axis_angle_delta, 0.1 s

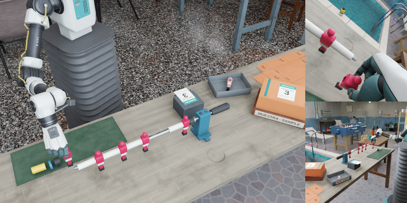R 518 -490 140, -6 2 -100, 94 -33 -7, 12, tips 15 27 124, 15 64 125, 6 45 63, -10 43 56, -22 42 51. Base. Camera 1281 -770 1060, -52 53 -67, 73 68 -2

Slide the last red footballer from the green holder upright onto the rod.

position: 2.1 -3.8 -0.3; rotation: -0.74 -0.63 -0.23 0.3; gripper: 0.0; thumb: 0.1 1.3 -0.3; index: 0.2 -1.3 -0.4; middle: 0.0 0.0 0.0; ring: 0.0 0.1 0.0; little: 0.0 0.0 0.0
base: 0.0 0.0 0.0
